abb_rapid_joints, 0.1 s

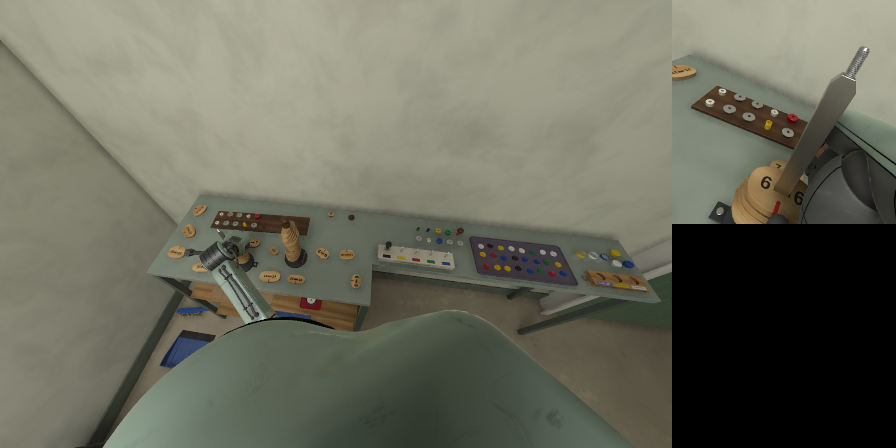R joints -3 12 97 -20 -74 56, 681 -18 100, 21 18 -96, 66 -75 0, 27, tips 22 25 129, 22 88 131, 8 54 76, -13 52 68. Torso joints 695. Base. Head -40 54. Camera 87 -47 886, 46 -38 -81, -64 -77 0
MoveAbsJ [-2.5,12.2,96.8,-20.1,-74.3,56.2], vmax, fine, tool0;
g_MoveTo 27.0;
Set_thumb [22.3,24.9,129.3];
Set_index [22.1,88.2,130.7];
Set_middle [7.9,53.9,76.1];
Set_ring [-13.3,51.5,67.7];
Set_torso [695.1];
Set_base [0.0,0.0,0.0];
Set_head [-39.6,53.6];

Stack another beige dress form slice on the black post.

MoveAbsJ [-2.1,12.3,99.5,-19.6,-76.8,54.9], vmax, fine, tool0;
g_MoveTo 29.1;
Set_thumb [21.3,22.9,130.3];
Set_index [21.5,90.2,131.2];
Set_middle [7.9,53.4,76.7];
Set_ring [-13.3,51.6,67.7];
